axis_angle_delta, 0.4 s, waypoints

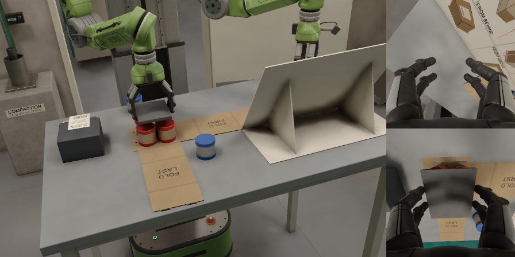R 313 -84 98, 0 -1 -100, 8 100 -1, 96, tips 18 -58 149, 18 53 149, -18 54 149, -18 -56 148. L 336 417 141, 0 0 -100, 75 -67 0, 57, tips 19 36 146, 18 -36 146, -18 -37 146, -18 37 146. Base. Camera 1331 -252 635, -82 23 -52, 31 95 -8

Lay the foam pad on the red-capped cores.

right position: 0.0 0.0 -0.4; rotation: 0.88 0.45 0.16 0.4; gripper: 8.1; thumb: 0.0 0.0 0.0; index: 0.0 -0.4 0.0; middle: 0.0 -0.4 0.1; ring: 0.0 0.8 0.1
left position: 0.0 0.0 0.0; gripper: 5.6; thumb: 0.0 0.0 0.0; index: 0.0 0.0 0.0; middle: 0.0 -0.1 0.0; ring: 0.0 0.1 0.0
base: 0.0 0.0 0.0
